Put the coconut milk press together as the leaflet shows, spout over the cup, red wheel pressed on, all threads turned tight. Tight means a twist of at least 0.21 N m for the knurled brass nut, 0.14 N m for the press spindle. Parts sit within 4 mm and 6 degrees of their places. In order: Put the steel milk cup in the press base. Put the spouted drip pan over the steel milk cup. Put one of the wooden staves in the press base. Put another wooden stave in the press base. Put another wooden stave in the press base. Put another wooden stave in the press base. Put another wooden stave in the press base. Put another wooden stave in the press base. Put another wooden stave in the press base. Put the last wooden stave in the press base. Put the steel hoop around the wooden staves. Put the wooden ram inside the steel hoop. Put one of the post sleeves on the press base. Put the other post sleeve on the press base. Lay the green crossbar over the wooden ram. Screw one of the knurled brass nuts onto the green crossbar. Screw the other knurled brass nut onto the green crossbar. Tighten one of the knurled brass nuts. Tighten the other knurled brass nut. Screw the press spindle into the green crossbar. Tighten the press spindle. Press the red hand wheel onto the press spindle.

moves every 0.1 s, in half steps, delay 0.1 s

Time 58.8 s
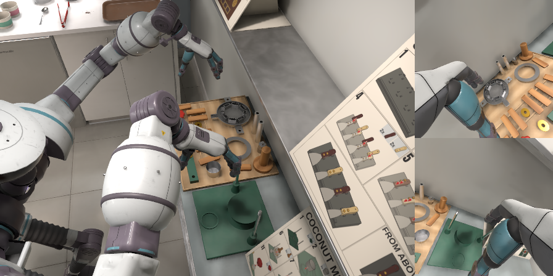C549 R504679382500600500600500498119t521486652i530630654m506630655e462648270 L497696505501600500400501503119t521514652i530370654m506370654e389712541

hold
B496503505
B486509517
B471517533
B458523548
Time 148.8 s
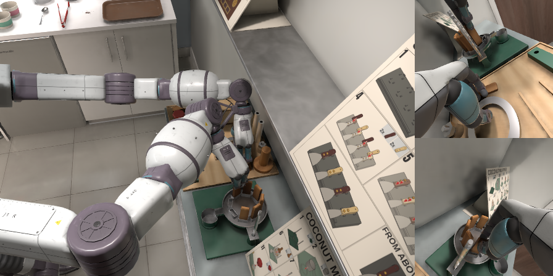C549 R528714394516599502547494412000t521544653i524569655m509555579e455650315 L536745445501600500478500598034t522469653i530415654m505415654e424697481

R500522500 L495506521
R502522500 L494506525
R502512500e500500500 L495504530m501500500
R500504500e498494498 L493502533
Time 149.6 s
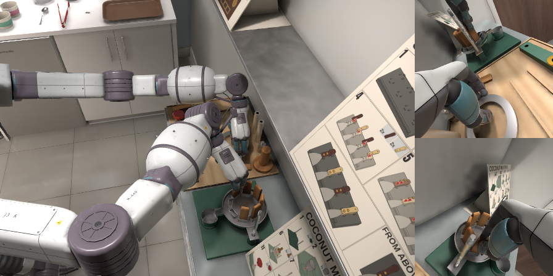C549 R528718394516599502547494412000t521544653i524569655m509555579e455651316 L534746454501600500478501598035t522469653i530414654m506414654e422698486

L499496504i500501500
L501490494
L503474484
L503462476
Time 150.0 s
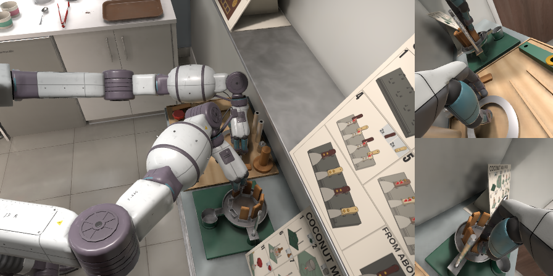C549 R528718394516599502547494412000t521544653i524569655m509555579e455651316 L534745455501600500478500598034t522469653i530415654m506415654e422698487

L506456456500504500500
L508458436500508500500
L511460423500510500500e524468456
L511462423502510500500e524464454
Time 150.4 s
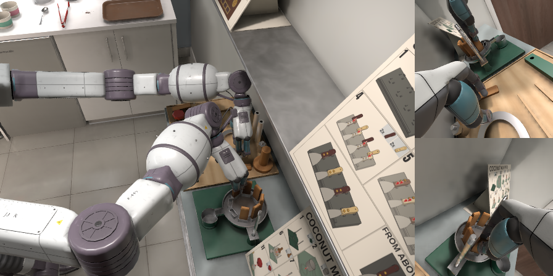C549 R528718394516599502547494412000t521544653i524569655m509555579e455651316 L535736445501600500481501598034t522469653i530415654m506415654e424695483

L508470434502508500500
L504480454500506500500
L501490478
hold
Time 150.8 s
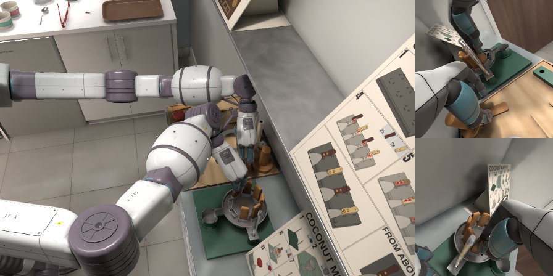C549 R528718394516599502547494412000t521544653i524569655m509555579e455651316 L537731433501600500487500599034t522469653i530415654m506415654e428689475

hold
hold
Li500499500
Lt499505502i499493502m500504497
Lt499518503i497479503m500520483
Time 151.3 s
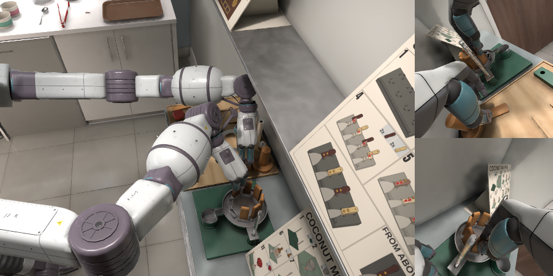C549 R528718394516599502547494412000t521544653i524569655m509555579e455651316 L537730433501600500487500599034t522469653i530415654m506415654e428689474

Lt500531501i494470501m501528463
Lt501534498i493466496m502522451
Lt501527496i495477495m502509461
Lm501503482
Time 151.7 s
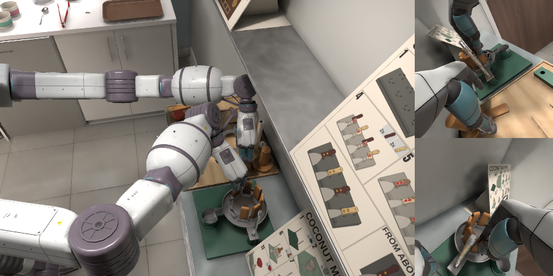C549 R528718394516599502547494412000t521544653i524569655m509555579e455651316 L537730433501600500487500599066t521499655i524382656m507444615e428689475

Lm501501493
Lm500500496
hold
hold
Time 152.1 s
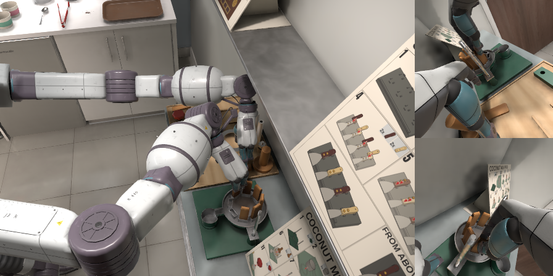C549 R528718394516599502547494412000t521544653i524569655m509555579e455651316 L537730433501600500487500599085t522514652i522371653m509446594e428689475

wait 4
L500502500t500499500i500507502
Lt500496501i500512502
Lt500493501i500513501
Lt500490501i500511500
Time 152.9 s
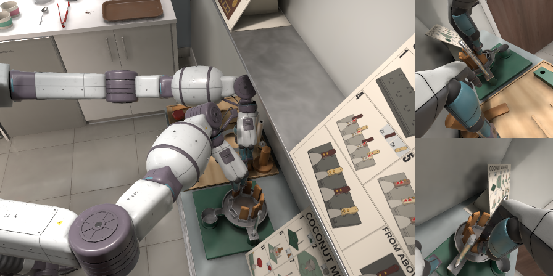C549 R528718394516599502547494412000t521544653i524569655m509555579e455651316 L537731433501600500487500599078t522511652i522381655m508446593e428689474

Lt500489500i500510500
L500502500t500490500i500510500
Lt500490500i500511494
Lt500490500i501510488
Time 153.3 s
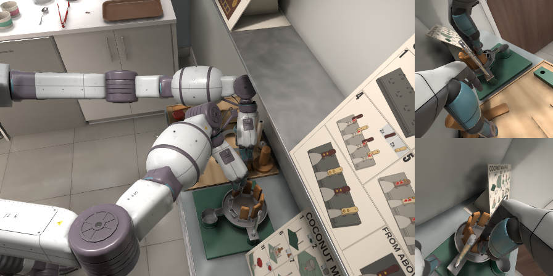C549 R528718394516599502547494412000t521544653i524569655m509555579e455651316 L537731433501600500487500599057t522498653i522395654m508446593e428689474

Lt500490498i502509484
Lt500490491i502508487
Lt502489484i502509493
Lt502490483i501504498
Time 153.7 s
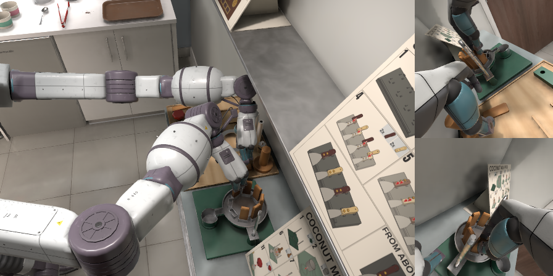C549 R528718394516599502547494412000t521544653i524569655m509555579e455651316 L537731433501600500487500599036t522484648i524409636m508446593e428689474

Lt501491489i500503500
Lt500493495i500503500
Lt500498499
hold
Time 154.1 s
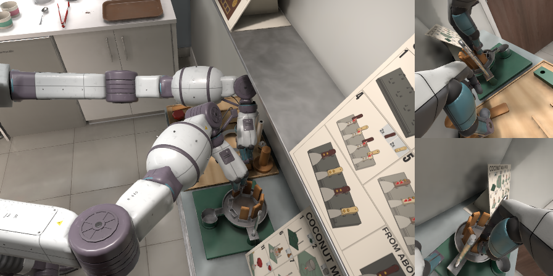C549 R528718394516599502547494412000t521544653i524569655m509555579e455651316 L537731433501600500487500599022t524472633i525414635m508446593e428689474

Lt500498500
Lt500499499
Lt500497499i500503499m500500498
Lt500498500i500499500m500501500
Li500499500m500500501
Lm500500501
hold
L500502500
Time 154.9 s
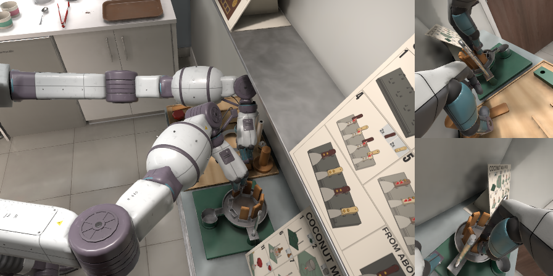C549 R528718394516599502547494412000t521544653i524569655m509555579e455651316 L537731433501600500487500599019t524469633i525414635m508446593e428689474

L500518500
L500538500
L500554500
L502558500
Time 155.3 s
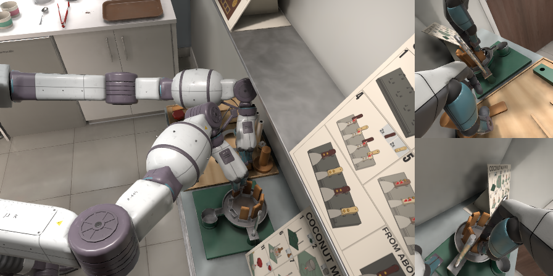C549 R528718394516599502547494412000t521544653i524569655m509555579e455651316 L537736433500600500487500599019t524469633i525414635m508446593e428690474

L502560502
R500500500 L500558502
L500552500500502500500
L500542500
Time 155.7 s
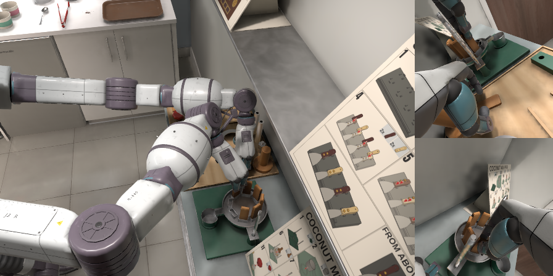C549 R528718394516599502547494412000t521544653i524569655m509555579e455651316 L537748433500600500487500599019t524469633i525414635m508446593e428695472

Rt503511497i502489496 L500524498
hold
hold
L500498502
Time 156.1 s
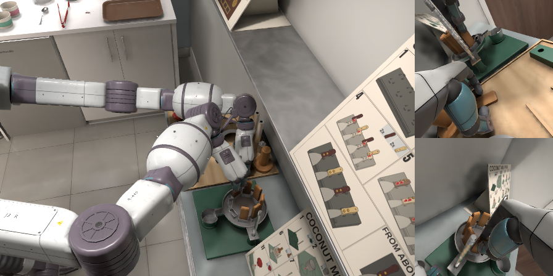C549 R528718394516599502547494412000t522544653i525569655m509555579e455651316 L537752433500600500488500599019t524469633i525414635m508446593e428696469

hold
hold
Rt501506498i501494498 L500502500t500497500i500503500
R500498500t500499500i500499500 L500502502500498500500t500495500i501505500
R500496500i500501500 L500502502
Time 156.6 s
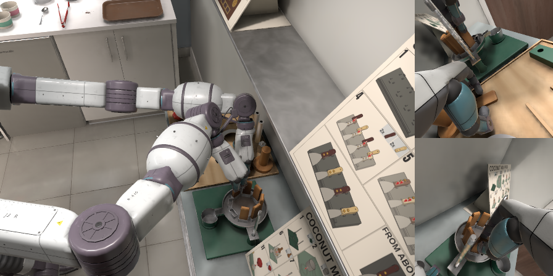C549 R528718394516599502547494412000t522544653i525569655m509555579e455651316 L537752433500600500488500599018t524469633i525415635m508446593e428696470

Li501505500
Rt500499500i500501500 Li500505500
Ri500501500 Lt500499500i500505500
Rt500495500i499505500m500500501 Lt500501499i500501499m500500499
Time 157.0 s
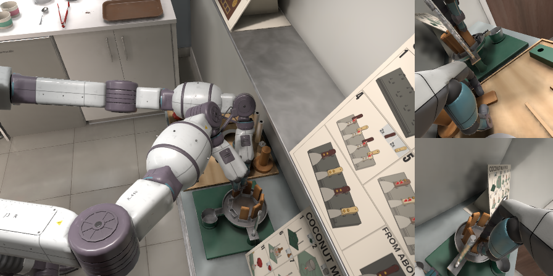C549 R528718394516599502547494412001t521542653i525571655m509555579e455651316 L537752433500600500487500599011t524465633i526421635m508446593e427697470

Rt500492500i498510499m500501504 Lt500499498i500502498m500500497
Rt500492500i498510499m500499505 Lt500498498m500501496
Rt500496500m500499509 Lt500496499i500503499m500500496
Rt500499500i500503500 Lm500500496
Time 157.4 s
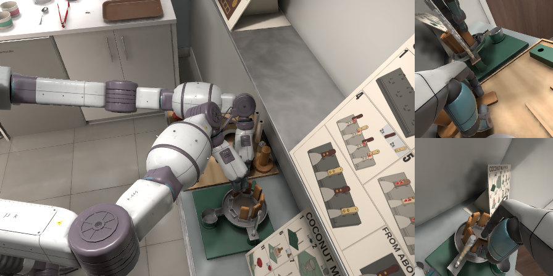C549 R528718394516599502547494412012t521534653i523579655m509556583e455651316 L537753433500600500487500599010t524465632i526422635m508446590e427697470

Rt500501500m500501505 Lm500500496
Rm500500503 L500496500i501504499m500500496
Rm500500503 L500488500m500500496
L498468500500500498500t501497499m500500496
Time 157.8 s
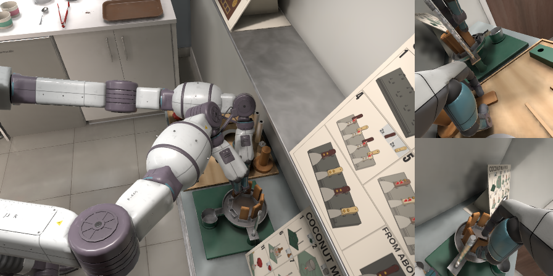C549 R528718394516599502547494412014t521534653i523582655m509555590e455651316 L537752433500600500487500599009t524464633i526422635m508446585e427697470

R500498500m500500502 L495452497
R500484500 L479450491502500492500t500496499i500505499m500499497e478518554
R500470500 L460458485501500488500e462542578
R498462500500498500500 L443466481502500484500
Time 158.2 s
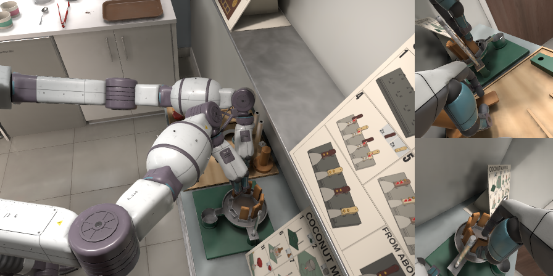C549 R528717394516599502547494412014t521534653i523582655m509554593e455651316 L536744432503600501487499599009t525464633i527423635m508446581e426698476

R494468499500494500500 L434464475502500480500i501504498m500499499
R493470494498492500500 L426462471503498476500
R488476487498486500500 L418462465504498474500
R480478481496474501500 L404458462503500470500
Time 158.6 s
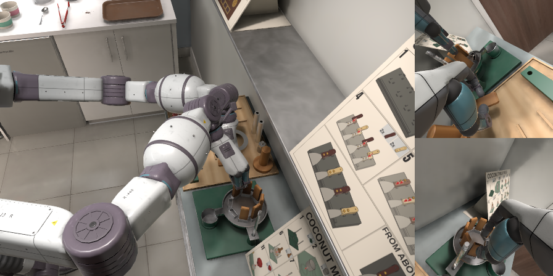C549 R528710393516599502550494413014t521534653i523582655m509554593e454647314 L524737428517598504486498599010t524464633i527424636m508444579e415709493

R469478475495460503500e477478429 L395454458504500464500
R456474470493448503500e465472410 L395454456506498452500
R444472473493438503500e458476403 L403458456509498443500
R431476495493434505500e460484413 L424472463510498437500
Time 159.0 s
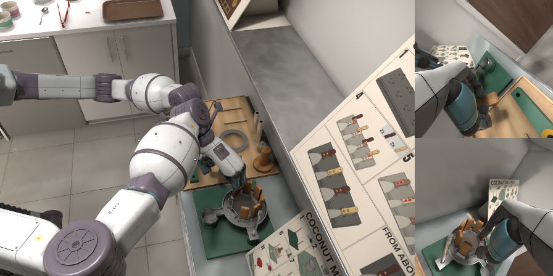C549 R522705389515599502570491429014t521534653i523582655m509554593e450643301 L505727420543590509484498599010t524464633i527424636m508444579e401718507

R424482518493434505500e466486433 L449484470510498435500
R419484541493434505500e472488449 L470492477511498433500
R417488549491434504500e478492460 L476496480511498431500
R420490548493438505500e483496474 L478500479513498431500
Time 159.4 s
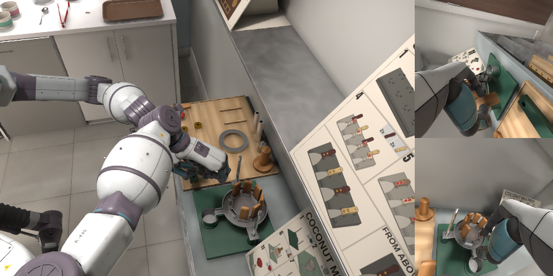C549 R507701391512599503594490469014t521534653i523582655m509554593e443640286 L494721414577561516481499598010t524464633i527424636m508444579e387729514

R430492540495448503500e486494480 L481498475513498431500
R450500530497462503500 L488500461512498437500
R469510520497476503500 L493502449510498447500
R488510510 L502504445507498461500
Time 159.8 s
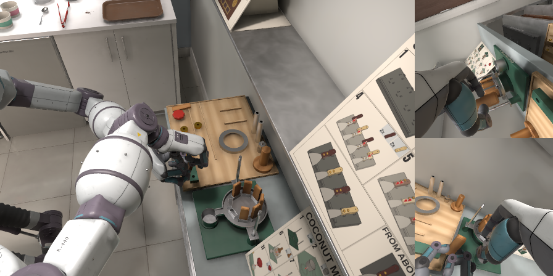C549 R492700399510600501599490506014t521534653i523582655m509554593e440639282 L491718409596519521479500598010t524464633i527424636m508444579e374745509

R497506503502496502500 L507504450506498475500
L507504469
hold
L500502500500500498500
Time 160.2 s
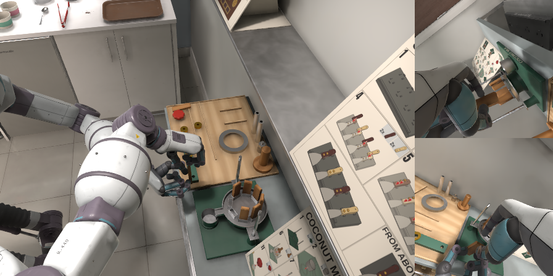C549 R490701400508600501599492511014t521534653i523582655m509554593e440639282 L492717399598500522478500598010t524464633i527424636m508444579e370756497

hold
hold
hold
R500502498502502498500i499501500
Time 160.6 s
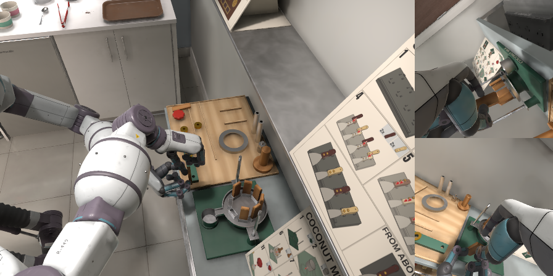C549 R490701400508600502599492511014t521534653i523582655m509554593e440640282 L491718399598499522478500598010t524464633i527424636m508444579e370756497

R499516494511508496500t500504500i500497500
R499532487520514494500t500505500i500496500
R498536489517512496500
R499524494t500504500i500496500
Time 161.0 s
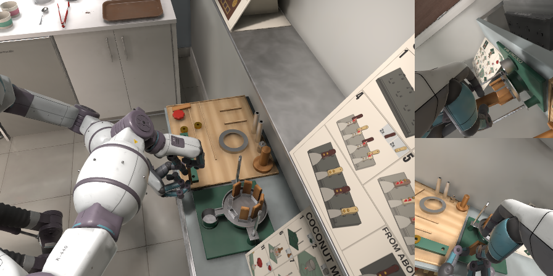C549 R490704399511599508599489505010t521537653i523580655m509554593e439643279 L491718400598499522478500598010t524464633i527424636m508444579e370756497

R500512502t500504500i500496500
R500506502t500504500i501496500
Rt500504500i501496500
Rt500504500i501496500
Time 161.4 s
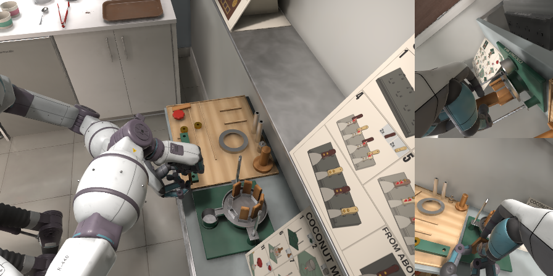C549 R490707399512599511599488502002t522542653i524575655m509554593e439646277 L492718399598499522478500598010t524464633i527424636m508444579e370756497

Rt500504500i500496500
Rt500499500i500496500
Rt500503499i500498499m500500499
Rt500508497i501494497m500500497
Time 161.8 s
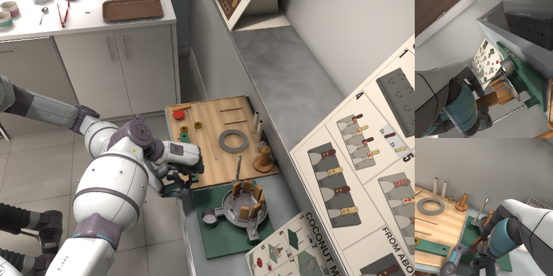C549 R490707399512599511599488502000t522544654i524572655m509554593e439646277 L492718399598499522478500598010t524464633i527424636m508444579e370756497

Rt501513496i502491497m500499496 Lt501497499i500503498
R500498500i502490497m500500496 Lt500499500i500501500
R500496500m500500496 L500498500t500501500i500499500
Rm500500496e498494498
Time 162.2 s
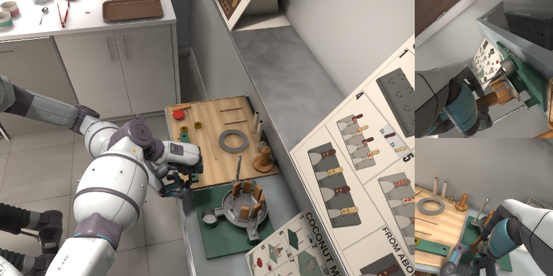C549 R490707399512599511599488502000t522546653i525571655m509554589e439646277 L492718399598499522478500598010t524464633i526423636m508444579e370756497

Rm500500496 Lt500502500
Rm500500496 Lt500503500i499495500m500501505
R504500499500498500500 L496500499t500506500i499492500m500502509
R520504492498494500500m500500496 L478502497t500504500m500502509
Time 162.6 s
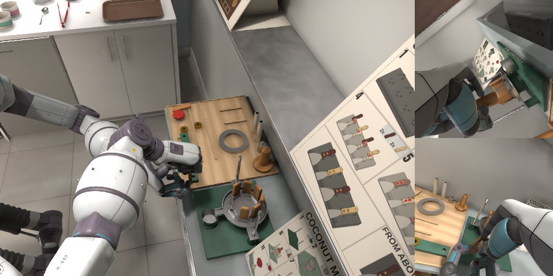C549 R490707399512599511599488503000t522546653i525571655m509554584e439645277 L491717399598499522478500598013t524466633i526421636m508445580e370756497

R541506482498490500500 L460504497500500502500t500501500m500500507
R562510460496478501500e477506464 L460504516498500510500m500499505e481508502
R576510435492466500500m500501498e463506447 L474500543496500520500e493474550
R586512417490456500500e456510441 L492500582491500533500m500500502e506434593
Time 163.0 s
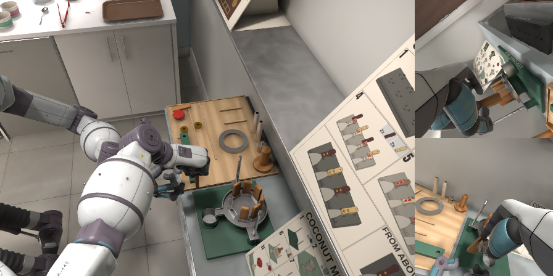C549 R497708395511599510599488511000t522546653i525571655m509554580e437646274 L485718400597502522478500598019t524469633i525415636m508446591e366758498

R593510412490454500500e462510449 L503496617489498543500e505446569
R590512428492460500500e478510471 L509500637487498550500e500390629
R581510448494470501500e495508493 L509504643486500552500e498356647
R568506480498482500500e510502512 L514494657486498554500e489340643
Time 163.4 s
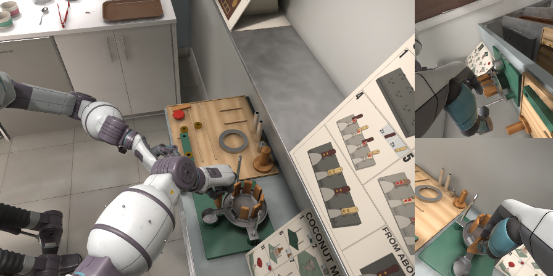C549 R515711379508600505591491540000t522546653i525571655m509555579e430648265 L484720419593529521478501597018t524469633i525415636m508446593e366745516

R551514503 L509506652485500558500e478374608
R528506510 L512498648486500556500
L510504648486500554500
L508508647484500552500
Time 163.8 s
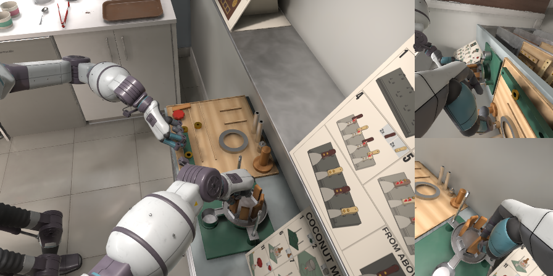C549 R526712378507600505587492548000t521546653i525571655m509555578e433649268 L485722450576562517477502597018t524469633i525415636m508446593e362718541

L505516644485498550500
L503524644487498548500
L503534642490500547500
R502500500 L501540642490500547500
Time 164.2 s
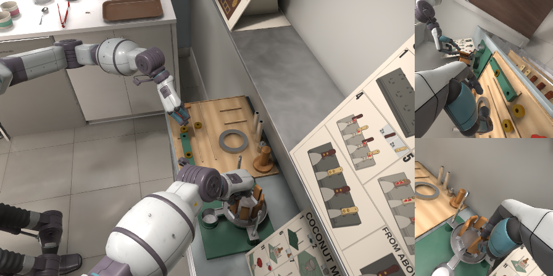C549 R526712378508600505588491547000t521546653i525571655m509555578e433649268 L485726478550586510476503597018t524469633i525415636m508446593e358706548

L500544639490498545500
L498544629491498539500
L498546610493498533500e528488492
L499550571497498524500
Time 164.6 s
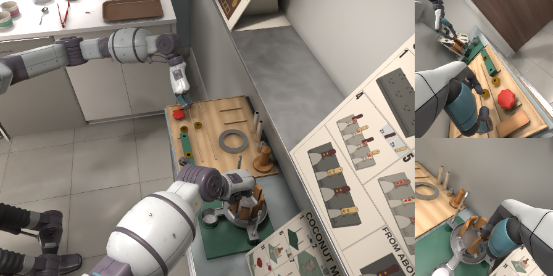C549 R526712378507600505588491547000t521546653i525571655m509555578e433649268 L483735506523597502475504597018t524469633i525415636m508446593e360703548

L500548537499500512500
L500536510501500506500
hold
hold
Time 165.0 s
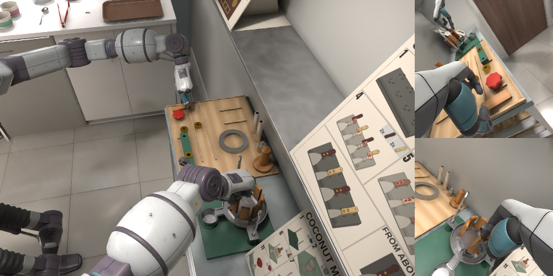C549 R526712378507600505588491547000t521546653i525571655m509555578e433649268 L482744515512599499475504597018t524469633i525415636m508446593e363704547

hold
R498504498500500498500 L504514501502498500500
R497508497503502497500 L508528502504498501500
R497512497503502497500 L508536500
